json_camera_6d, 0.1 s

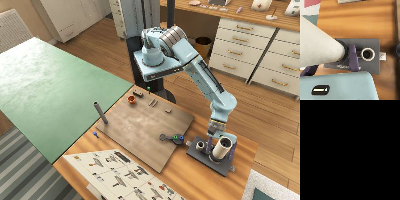R 242 202 639, -28 96 1, -91 -26 32, 72. Camera 701, -8 -63 -77
{"arm": {"position": [0.242, 0.202, 0.639], "rotation": [-0.305, -0.082, -0.949, -0.912, -0.263, 0.316], "gripper": 0.072}}

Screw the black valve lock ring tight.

{"arm": {"position": [0.238, 0.211, 0.632], "rotation": [-0.097, -0.054, -0.994, -0.995, 0.016, 0.096], "gripper": 0.072}}
